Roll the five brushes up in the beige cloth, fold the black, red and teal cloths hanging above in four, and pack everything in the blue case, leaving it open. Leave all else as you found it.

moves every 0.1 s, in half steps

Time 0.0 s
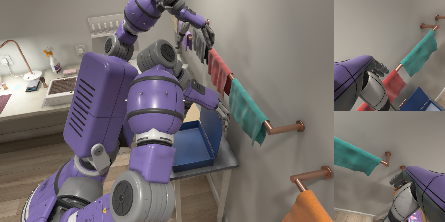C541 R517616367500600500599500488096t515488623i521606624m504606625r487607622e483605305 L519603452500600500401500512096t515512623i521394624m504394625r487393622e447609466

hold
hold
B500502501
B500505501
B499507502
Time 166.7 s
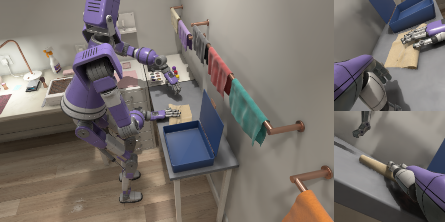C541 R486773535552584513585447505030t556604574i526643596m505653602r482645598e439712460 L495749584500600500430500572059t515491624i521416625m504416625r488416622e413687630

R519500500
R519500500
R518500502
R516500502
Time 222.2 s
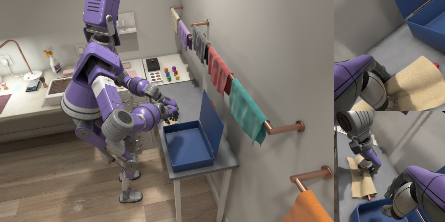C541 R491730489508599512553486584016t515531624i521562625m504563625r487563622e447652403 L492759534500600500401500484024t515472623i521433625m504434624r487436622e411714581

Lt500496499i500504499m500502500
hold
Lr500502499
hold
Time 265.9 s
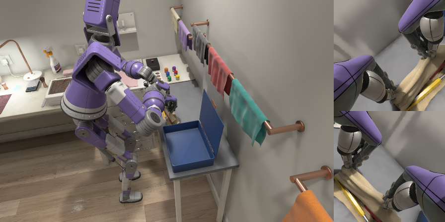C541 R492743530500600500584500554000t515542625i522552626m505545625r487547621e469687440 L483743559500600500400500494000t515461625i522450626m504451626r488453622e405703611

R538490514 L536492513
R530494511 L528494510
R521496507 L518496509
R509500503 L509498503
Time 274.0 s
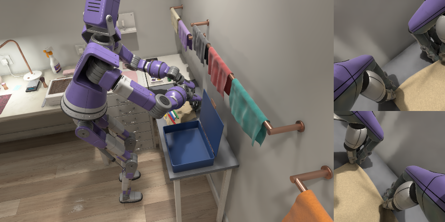C541 R530758546500600500585500553000t515542625i522552626m505545625r487547621e480686467 L525758578501600500400501490000t515461625i522450626m504451626r488453622e432701606

R502500501
hold
hold
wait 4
L500500500499502502500
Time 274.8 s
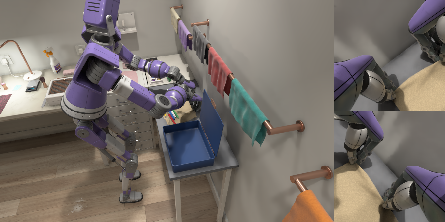C541 R530758546500600500585500552000t515542625i522552626m505545625r487547621e480686467 L526758578501600500400501490000t515461625i522450626m504451626r488453622e432701605

hold
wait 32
Rm500499499
Rt500508498i499495498m499504500r500505501 Lt501493497i499503499m500499499r500496500
Rt500495500i500506500m500509500r500512501 Lt500503499i499492501m500489500r500489500
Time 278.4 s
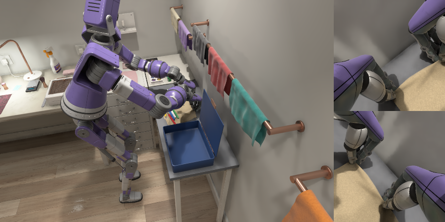C541 R530758546500600500585500552000t515542625i522553626m504546625r487548621e480686467 L526758578500600500400500491000t515461625i522450626m504451626r488452622e432701606

Rt500486499i500514500m500519501r500515500 Lt500511499i499485501m500484500r500485500
Rt500483499i500514499m500515501r500516500 Lt500513500i499482500m500486500r500484500
Rt500488499m500512500r500510500 Lt500509500i500485499m500491500r500490500
Ri500503499m500505500 Li500494499m500496500
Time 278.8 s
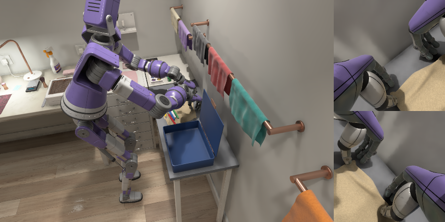C541 R530758546500600500585500552021t515529625i521566626m504563625r487565622e480686467 L526758578500600500400500491022t515472624i521435626m504435625r487435622e432701606

Rt500499500m500503500 Li500500499
hold
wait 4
R500498500 L500498500
R500496500 L500496500
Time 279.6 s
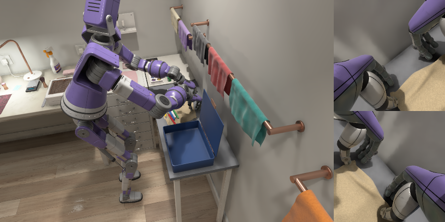C541 R530758546500600500585500552026t515526624i521567625m504567625r487567622e480686467 L526758578500600500400500491026t515474624i521433625m504433625r487432622e432701606

R498490499 L499490502
R498484499 L498484499
R498480499 L498480499
R499478497 L496478499
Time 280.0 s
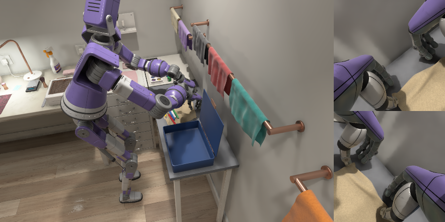C541 R530755546500600500585500552026t515526624i521567625m504567625r487567622e481685466 L525755578500600500400500491026t515474624i521433625m504433625r487432622e432700606

R492476493 L489474494e497494514
R485474488 L481472489
R473472480 L469470480500502500500
R465468473500502500500 L459470472500504500500
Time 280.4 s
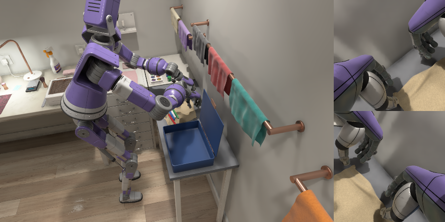C541 R528750544501600500585500552026t515526624i521567625m504567625r487567622e481684461 L523750577500600500400500491026t515474624i521433625m504433625r487432622e430700609

R458466468e494488451 L452470468502506501500
R455466465499504502500e494486451 L450470467500506500500
R454466462 L448468466500506500500
R452472463499504502500 L448470466499504502500
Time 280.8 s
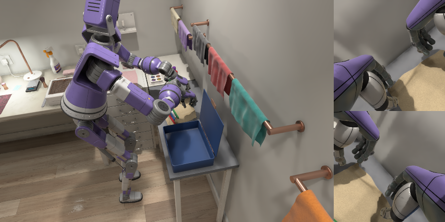C541 R518743536500600500587500550026t515526624i521567625m504567625r487567622e479682451 L511743569501600500400501495026t515474624i521433625m504433625r487432622e424700611

R452474463500504500500 L446474466499504502500
R448480460500504500500 L442480466
R449488458499506502500 L441488468500502500500
R449492458499506502500 L441492468
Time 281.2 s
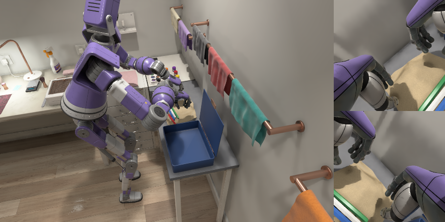C541 R508738528500600500588499547026t515526624i521567625m504567625r487567622e475682442 L500738563501600500400501497026t515474624i521433625m504433625r487432622e419702612

R452494462499506502500e479496463 L442494471
R457496467500506500500e482494468 L448494473
R466498475e485498476 L463496480
R478500484 L477498487
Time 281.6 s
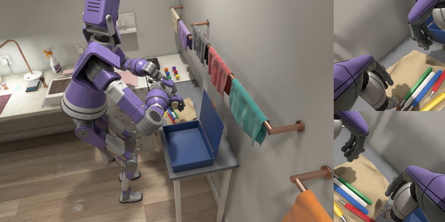C541 R499737521501600501590499544026t515526624i521567625m504567625r487567622e470681435 L489737557501600500400501497026t515474624i521433625m504433625r487432622e413703611

R490500492499502502500 L488500493e499500502
hold
hold
hold
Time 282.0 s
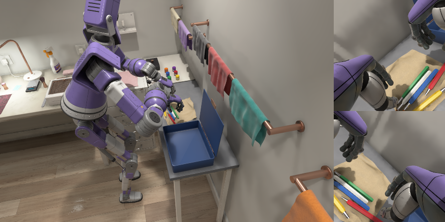C541 R498737520500600500590500543026t515526624i521567625m504567625r487567622e470681434 L488737557500600500400500497026t515474624i521433625m504433625r487432622e413703611

R499506497t500502500i500499500m500498500r500498500 L499502502
R499514496t500504499i499500500m500499500 L498502506
R498526493500502500500t500508498i499497499m500498499 L493504512
R499536491t499500500i500501500m499500500 L491504520500498500500
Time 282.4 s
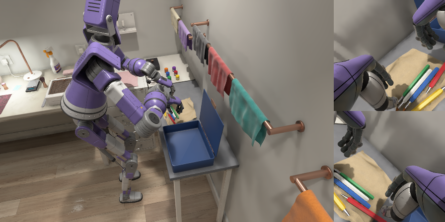C541 R497741519500600500591500542019t515532623i521566624m504566625r487566622e469682434 L487738558500600500400500497026t515474624i521433625m504433625r487432622e412703612

R497542490500504500500t500502500i500499500m500499500 L487506525
R500544489t501505499i500498500m500498500 L486508527500498500500
R498540493 L485508529
R498536495500502500500t500497501i500502501m500501501 L485508529500498500500
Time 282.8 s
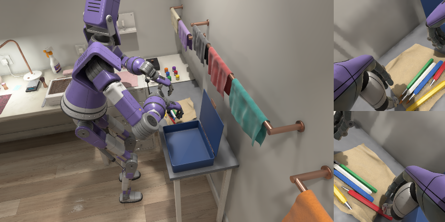C541 R497749517500600500591500541014t516535623i521564625m504564625r487566622e466685433 L484739564500600500400500496026t515474624i521433625m504433625r487432622e407700616

R499532497t499493502i500501501m500501501e496508505 L485508531
R498528499e498506506 L484508528500498500500
R500524500 L487508525
R501524498 L488506521500498500500
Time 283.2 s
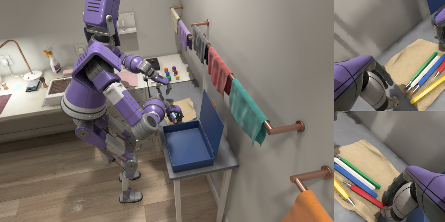C541 R497755517500600500592500540022t515528625i521565626m504565626r487566622e465687434 L481741569500600500400500495026t515474624i521433625m504433625r487432622e403697621

R501520498 L492506516
R500518500 L496502511
R499516502
R500514500 L499500502
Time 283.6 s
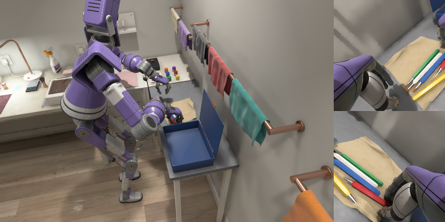C541 R497758517500600500592500540022t515528625i521565626m504565626r487566622e464688435 L480741571500600500400500494026t515474624i521433625m504433625r487432622e401695623

R500510500
R500506500
hold
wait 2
Rt500506500i500495500m500494500r500494500
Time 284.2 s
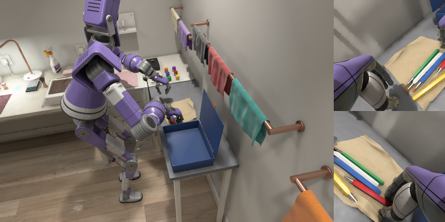C541 R497760517500600500592500540022t515528625i521565626m504565626r487566622e464689435 L480741571500600500400500494026t515474624i521433625m504433625r487432622e401695623

hold
Rt500506500i500494500m500494500r500494500
Rt500505500i500494500m500494500r500494500
Rt500501500i500494500m500499500r500494500
